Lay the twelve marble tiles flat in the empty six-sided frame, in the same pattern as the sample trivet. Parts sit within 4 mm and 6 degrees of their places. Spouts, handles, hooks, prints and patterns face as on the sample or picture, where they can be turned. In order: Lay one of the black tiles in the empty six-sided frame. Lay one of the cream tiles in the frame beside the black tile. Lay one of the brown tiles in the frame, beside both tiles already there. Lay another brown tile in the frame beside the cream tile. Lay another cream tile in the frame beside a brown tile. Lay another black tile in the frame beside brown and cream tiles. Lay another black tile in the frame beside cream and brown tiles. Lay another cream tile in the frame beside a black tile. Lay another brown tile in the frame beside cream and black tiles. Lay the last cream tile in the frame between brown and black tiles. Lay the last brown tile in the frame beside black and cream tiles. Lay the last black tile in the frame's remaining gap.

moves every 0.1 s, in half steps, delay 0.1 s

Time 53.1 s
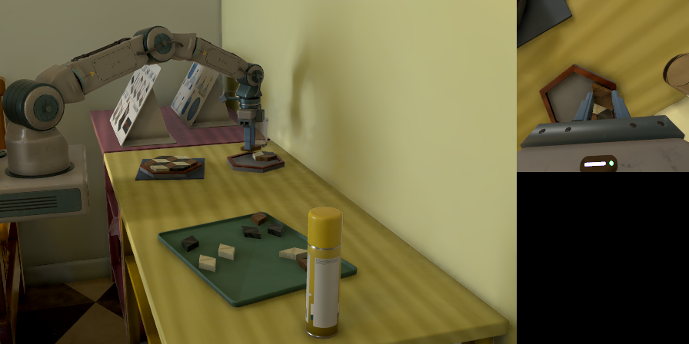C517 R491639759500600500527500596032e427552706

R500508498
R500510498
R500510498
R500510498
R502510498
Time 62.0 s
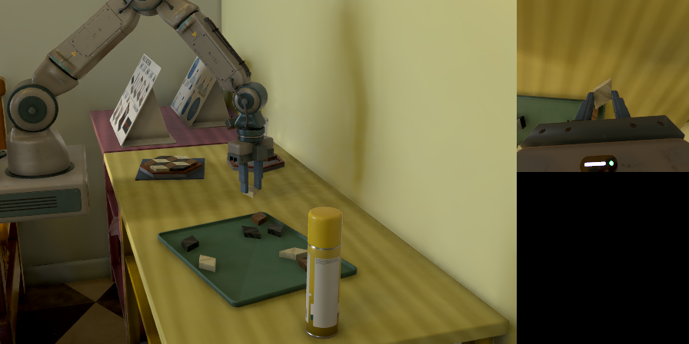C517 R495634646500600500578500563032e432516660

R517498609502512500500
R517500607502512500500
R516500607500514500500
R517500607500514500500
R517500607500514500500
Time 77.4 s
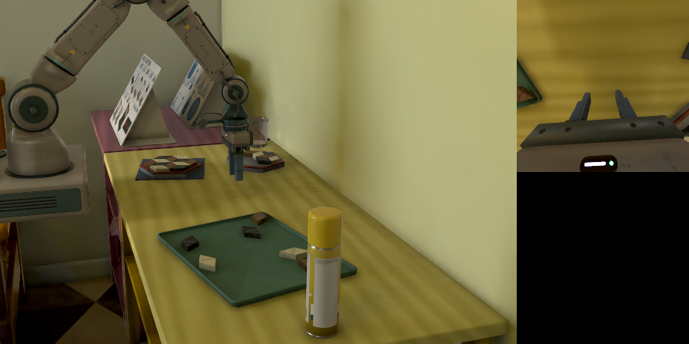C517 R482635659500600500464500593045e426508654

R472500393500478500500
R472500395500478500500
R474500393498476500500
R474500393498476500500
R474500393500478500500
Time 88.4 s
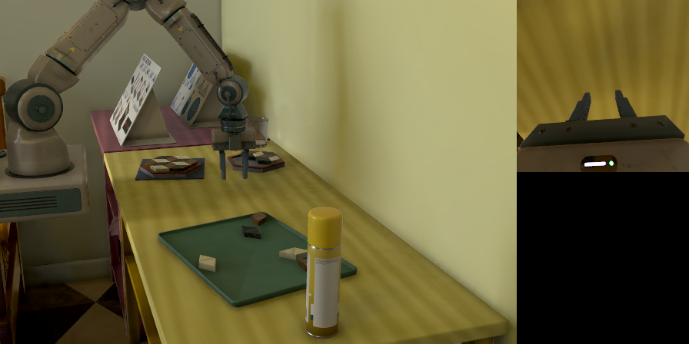C517 R482635660500600500599500514045e423511672

R490500384500504500500
R490500384500504500500
R490500386498504500500
R492500386498504500500
R492500386500504502500
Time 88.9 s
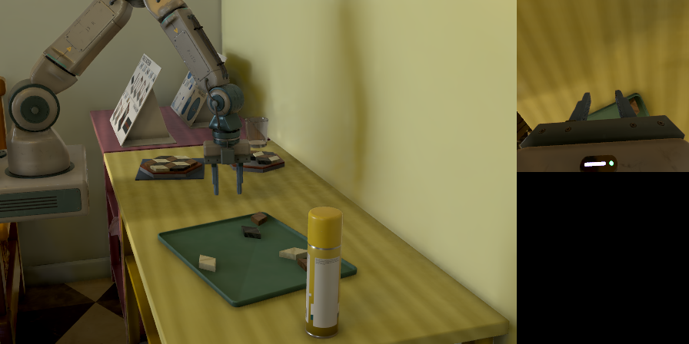C517 R479635626500600500599500510045e427509656

R490500384
R490500384500504500500e517508444
R490500386
R492500386498504500500
R492500384500504500500
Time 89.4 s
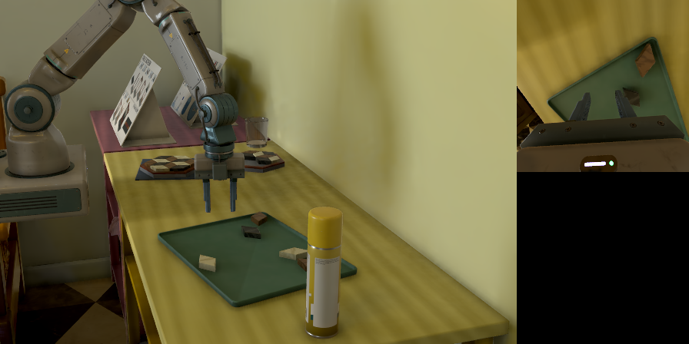C517 R477635599500600500600500508045e431512640

R490500384500504500500
R490502386500504500500
R492504388498504500500
R492510398498504500500
R493514411
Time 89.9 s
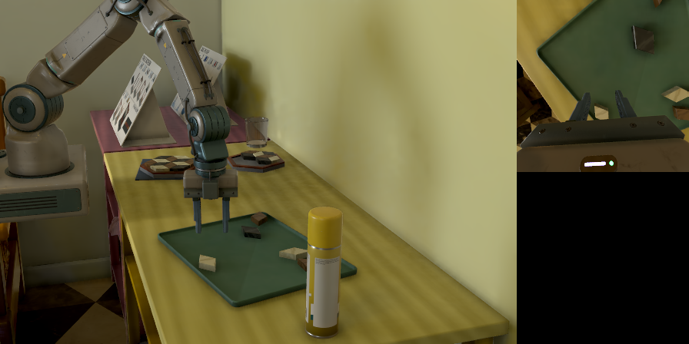C517 R474636570500600500600500504045e435518622

R495518432500502500500
R496520450500504500500
R498520471
R498516487
hold
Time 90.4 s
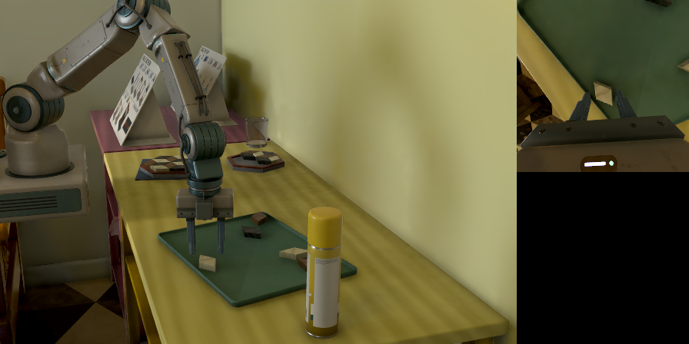C517 R473641558500600500600500502045e437523614

R500502500
hold
hold
R500506500
R502512500
R502516500500498500500
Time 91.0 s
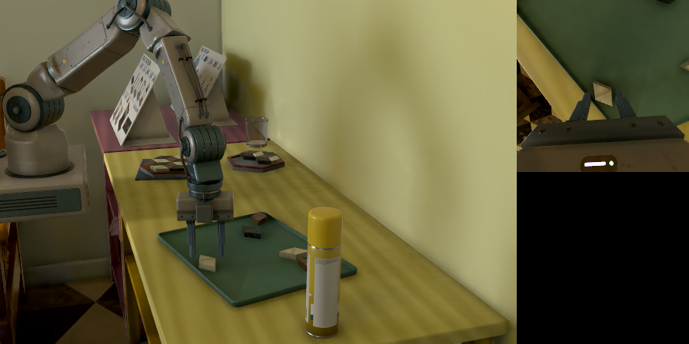C517 R473643558500600500600500502045e438524613

R500516500
R500512500
R500506500
R500502500
R500500500500500500460
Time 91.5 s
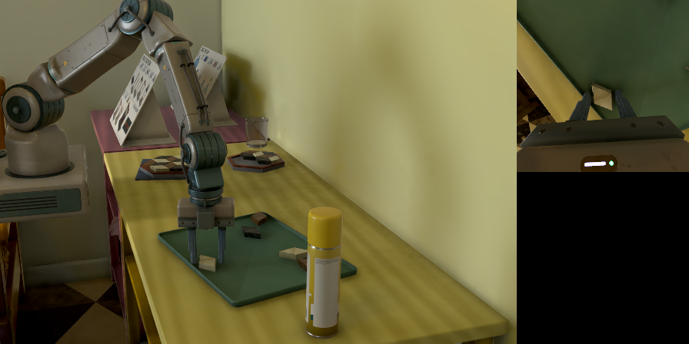C517 R473645558500600500600500503045e438526613

R500500500500500500460
R500500500500500500461
hold
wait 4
R500488502
R499474506
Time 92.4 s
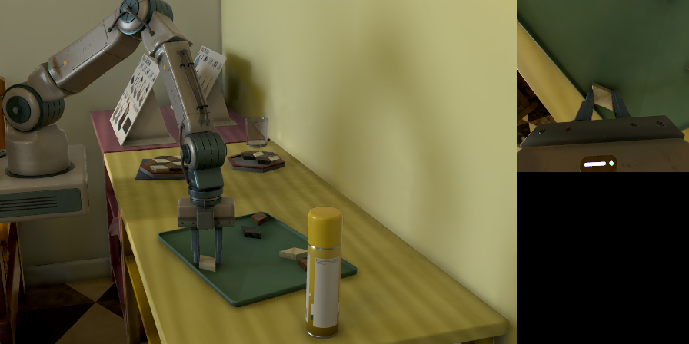C517 R473644558500600500600500503032e438525613

R501462527500494500500
R502458553500486500500
R504466584500474500500
R504476603500466500500
R504488613500462500500
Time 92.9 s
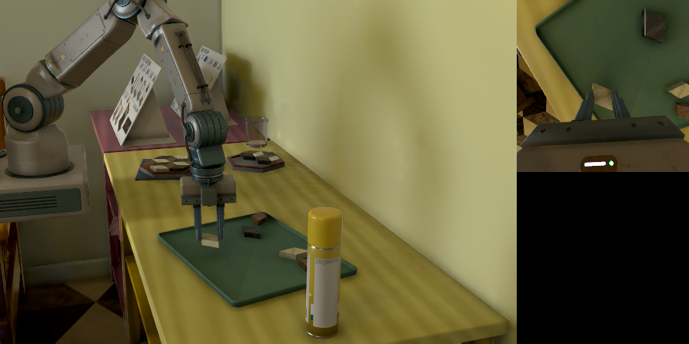C517 R474635574500600500598500520032e433515623

R504492615500462500500
R504496615500460500500
R504498615500460500500
R504500613500462500500
R504500615500462500500
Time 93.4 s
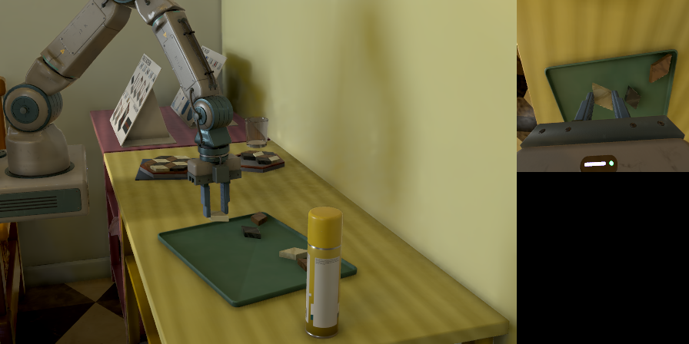C517 R475634607501600500583500556032e428508637

R504500613502462500500
R504500615502460500500
R504500613500462500500
R504500615500462500500
R504498615500462500500
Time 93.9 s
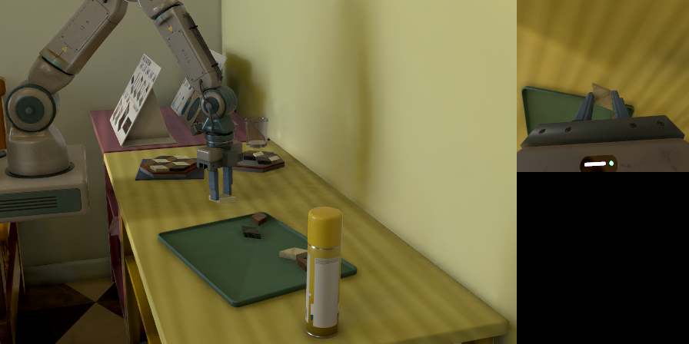C517 R477635637500600500559500581032e424506650

R504498613500460500500
R504498613500460500500
R504500615500462500500
R504500615502462500500
R504500613502462500500
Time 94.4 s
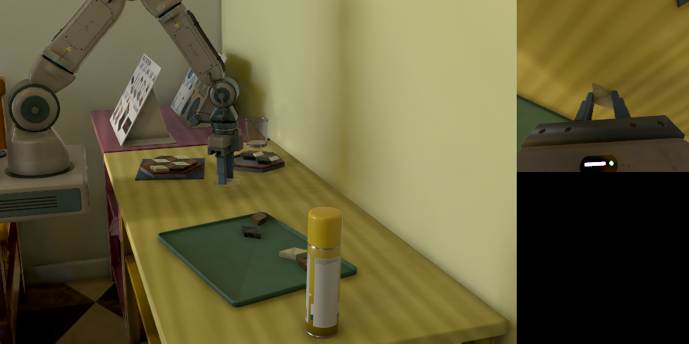C517 R478634667500600500527500596032e422507662

R504500613500462500500
R504500613500462500500
R504498615500460500500
R504498613500460498500e496522550
R504498615500462498500e496524552
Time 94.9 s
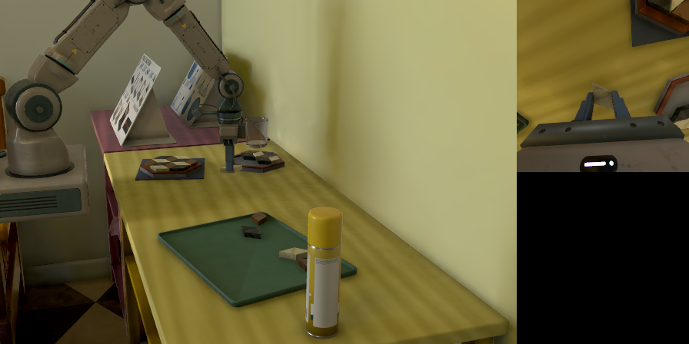C517 R479634697500600500491500600032e421511674

R502500613500462500500
R504500613502462500500
R504500613502462500500
R504500613500460500500
R503504611500460500500
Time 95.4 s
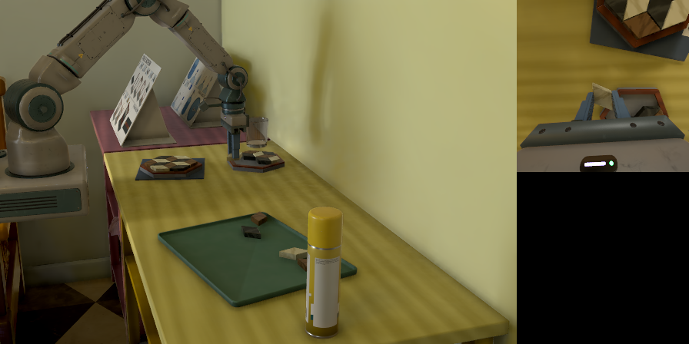C517 R480634724500600500460500592032e423520687

R503506600500462498500
R503508588500462498500
R502510570502466500500
R502514551502472500500
R502514531500482500500
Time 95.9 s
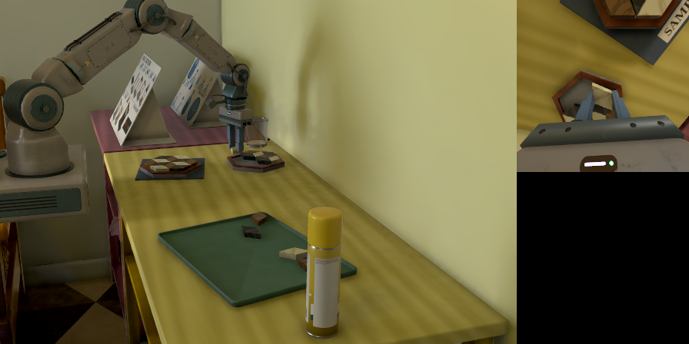C517 R481637746500600500432499573032e425532695

R501512516500490498500
hold
hold
hold
R500500500
hold
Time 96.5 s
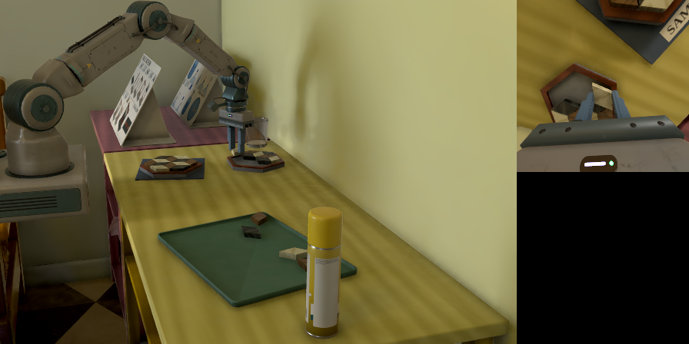C517 R481639747500600500430500572032e426534696

R498502498498500502500
R499506496
R500510498
R500510500
R500510500
R500510500
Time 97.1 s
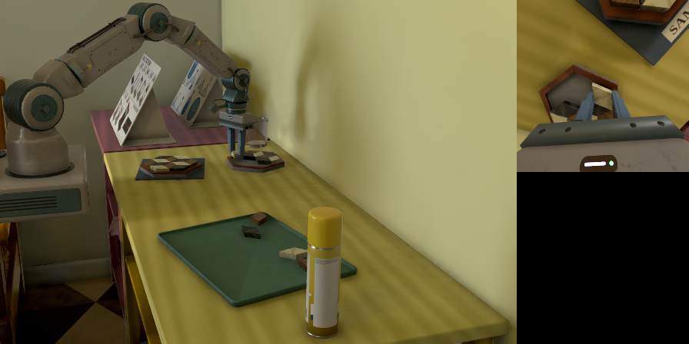C517 R481641747500600499430500572032e426535697

R500512500
R500510500500500500510
R500506500500500500506
R500502500
hold
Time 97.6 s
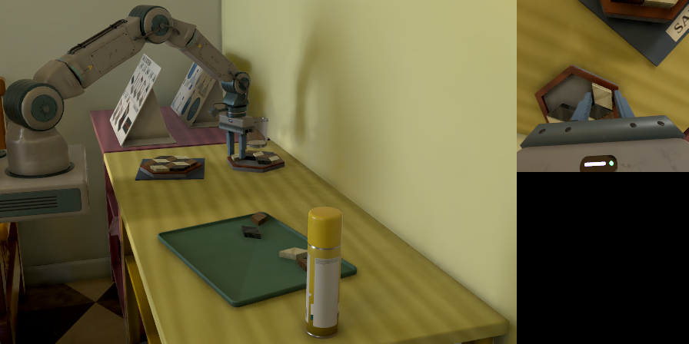C517 R481643747500600499430500572038e427537697

hold
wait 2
R500486498500502500500
R501474494500504500507
R508466471500508500500
R513468443500512500500
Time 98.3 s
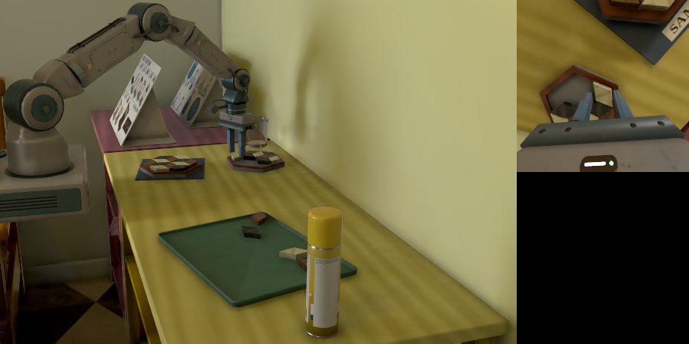C517 R482638743500600499433500575045e426533696

R521474416502514500500
R524482401502514498500
R525490393500514498500
R526494391500514500500
R526498391500514500500
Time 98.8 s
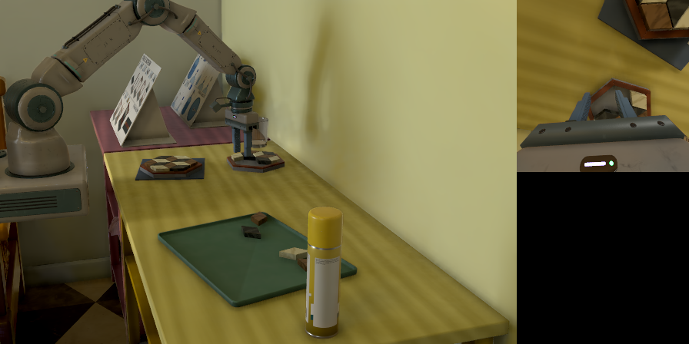C517 R488635720501600501442500582045e428522682

R528500391500514500500
R526500391500514500500
R526500391500514498500
R528500391500514498500
R528500391500514500500
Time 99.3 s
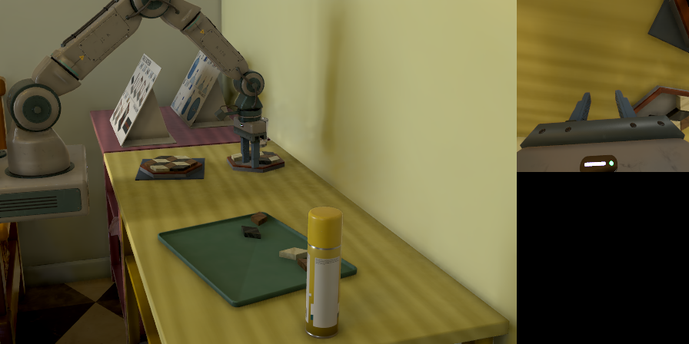C517 R495635688502600501454500589045e431517668

R526500391500514500500
R526500391500514498500
R525500393500514498500
R528500391500512500500
R528500391500514500500
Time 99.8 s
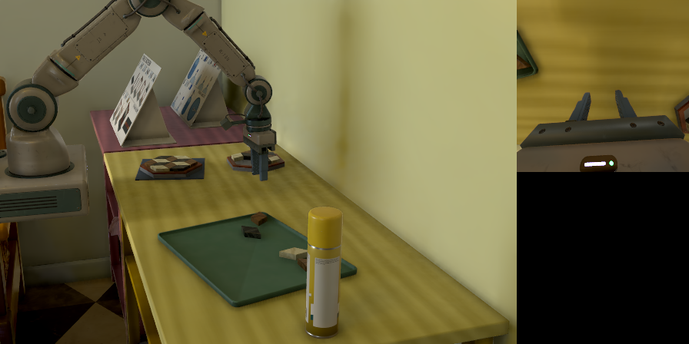C517 R501635663502600501465499594045e435517654

R528498391500514498500
R526500391500514498500e512508458
R526500391498514498500e514512458
R525500393498514500500
R526500391500514500500
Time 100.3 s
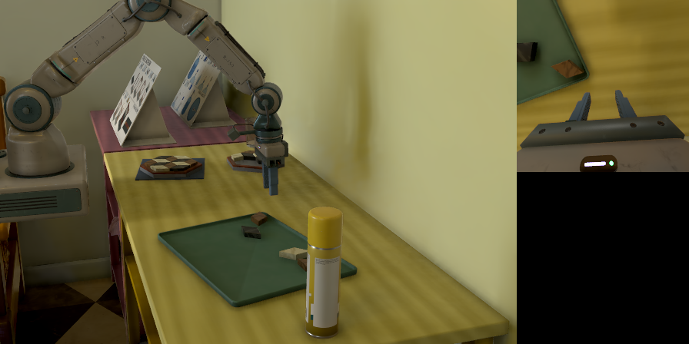C517 R508635634503600501477500597045e438519641

R526500391500514498500
R526500391500514498500
R528500391500514498500
R526500391500514498500
R526500391498514498500
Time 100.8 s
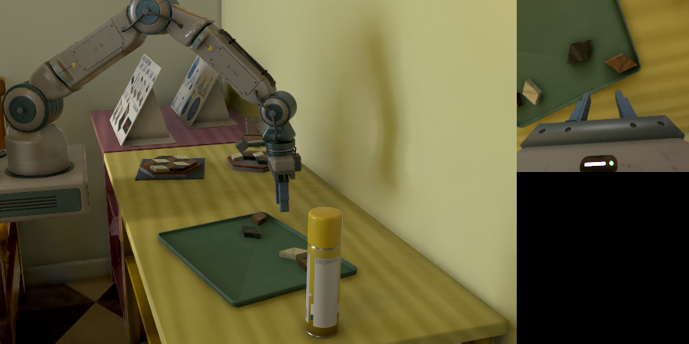C517 R514635605505600501490499599045e442526626

R525500393498514498500
R528500391500514500500
R526500391500512500500
R526504391500512498500
R525506395498514498500
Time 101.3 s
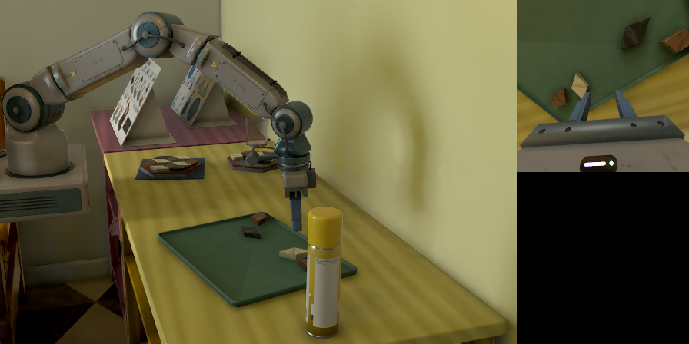C517 R521635577505600500502500600045e446539611

R523510403498514498500
R521514416500514498500
R515518434500512498500
R512520451498510498500
R507518473498506498500
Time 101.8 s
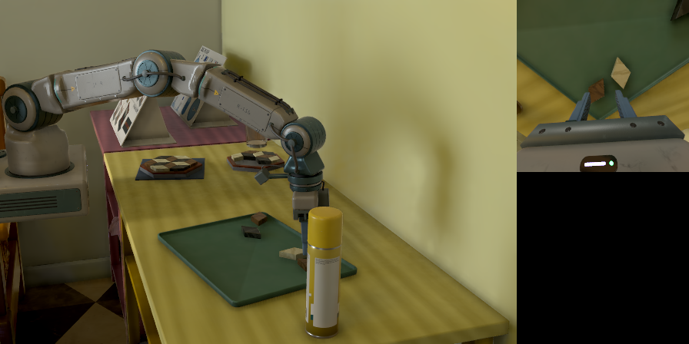C517 R526639557506600499513500599045e448557600

R504514489500504500500
R503508496500502500500
hold
hold
hold
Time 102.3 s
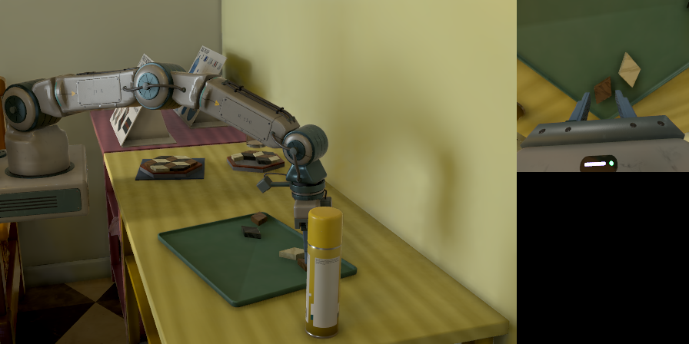C517 R526641555507600499515500599045e448561599

R500506502
R500512502
R500514502
R500514500
R500510500
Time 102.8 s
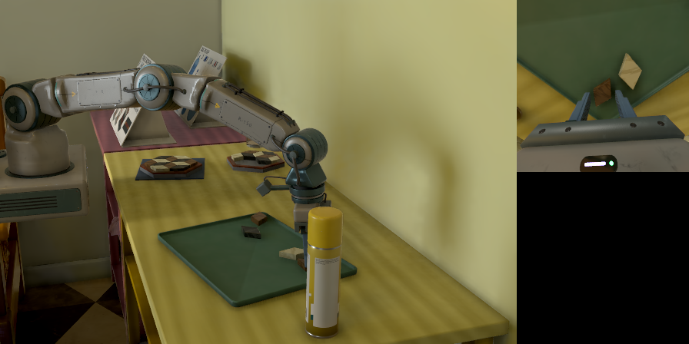C517 R526644555507600499515500599045e449562599

R500506500
hold
R500500500500498500460
R500500500500498500460
R500500500500500500461
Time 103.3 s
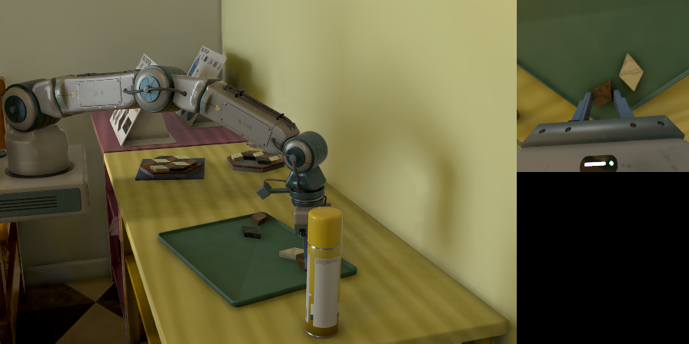C517 R526644555507600499514500599032e449562598

hold
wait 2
R500488500
R499474506
R493460525500498500500
R488458553500494500500
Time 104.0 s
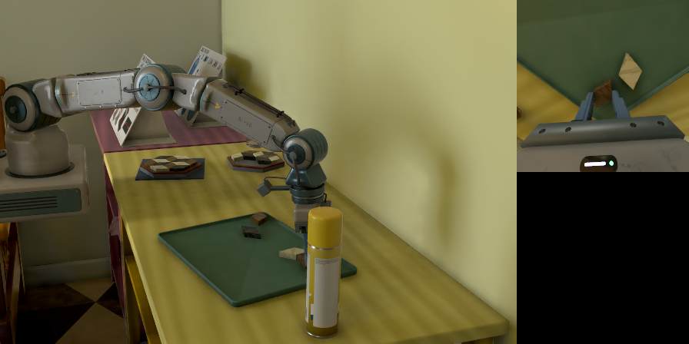C517 R526641556507600499514500599032e448557600

R484464582500490500500
R478476602500486500500
R476486611500484500500
R476492613500484500500
R476496613500484502500
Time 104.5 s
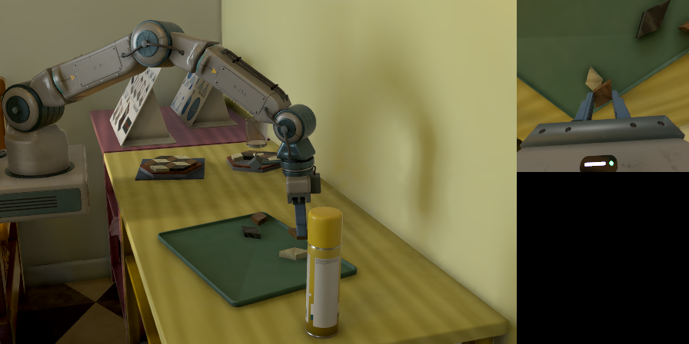C517 R520634583508600500502500600032e445534615

R476498613500484502500
R476500611500486500500
R476500611502486500500
R476498611502484500500
R478498612500484500500e486472560
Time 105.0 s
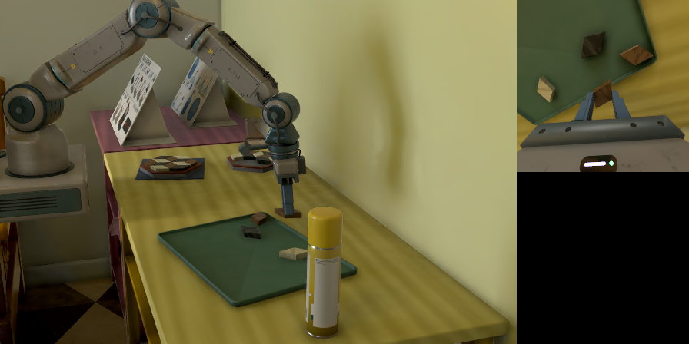C517 R514634612507600501488500599032e441523629

R476500611500484500500
R476500613500486502500
R476498611500486500500
R476500611500484500500
R476500611502484500500
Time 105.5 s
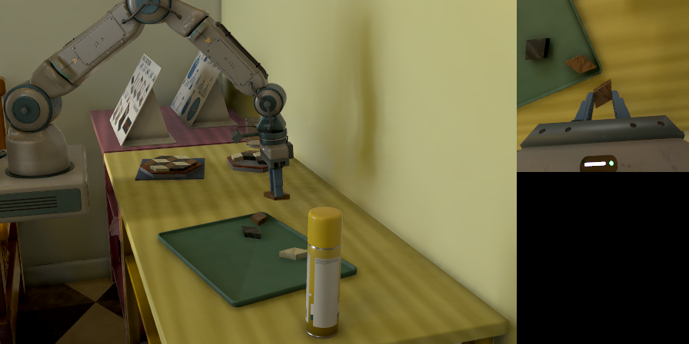C517 R509634639507600501476500597032e437518644

R476500611502484502500
R477498614500484500500
R476498613500484500500
R476500611500486500500
R476500609500486500500
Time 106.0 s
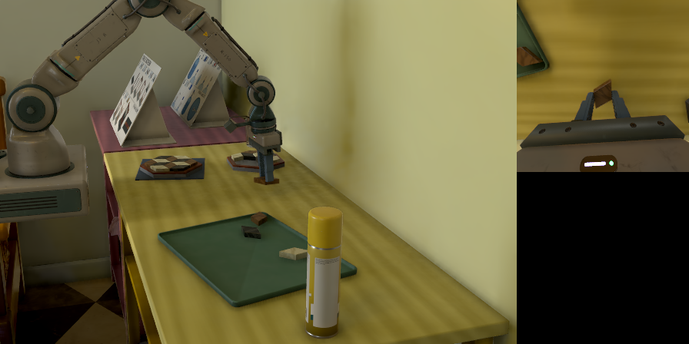C517 R502634671506600503461500592032e433517658

R478500612500484500500
R476498613502484500500
R476500611502484500500
R476500611500484500500
R476500611500484500500
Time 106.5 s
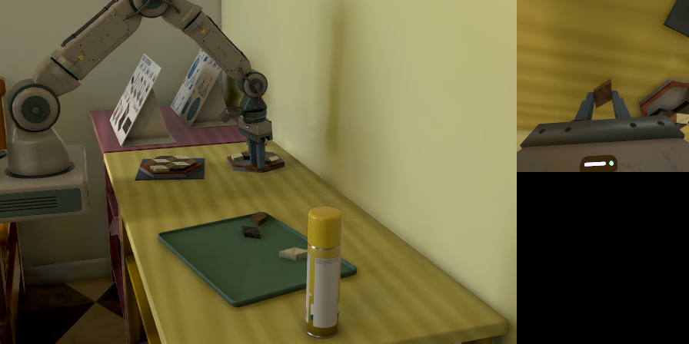C517 R497634698506600504449500586032e430519672

R476498611500486500500
R476500611500486500500
R476504609500484500500
R478506600502484498500
R481508586502486498500
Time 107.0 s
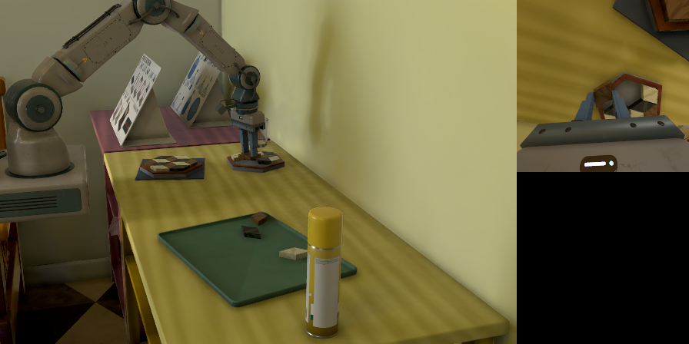C517 R490635729505600504437500577032e428525685

R484510568500488500500
R490514553500488500500
R494514531
R497512514502496500500
R499506504500498500500
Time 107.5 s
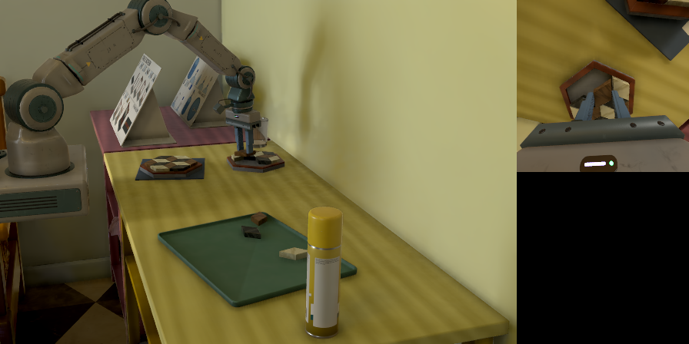C517 R488638741505600505431500572032e428531691

R500502500
hold
hold
hold
R500502500
R498504500
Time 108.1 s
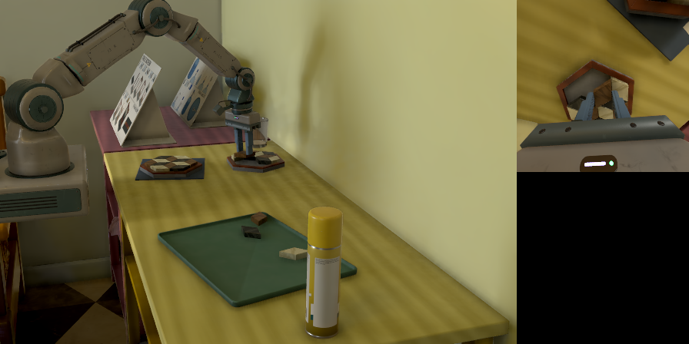C517 R488638741505600505430500572032e428531692

R498508500
R500510500
R502510502
R501508504
R502506502
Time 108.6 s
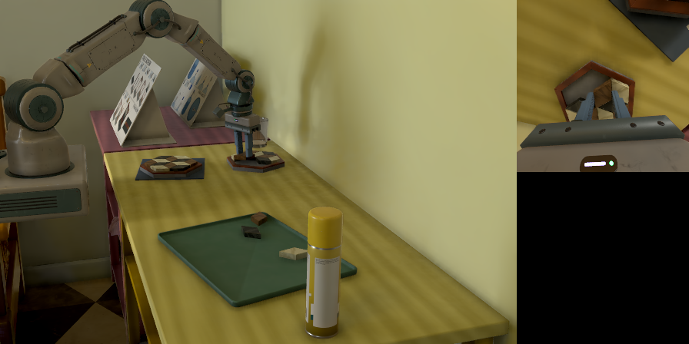C517 R488641742505600505430500572032e428533692

R500504500500500500510
R500502500500500500506
hold
hold
hold
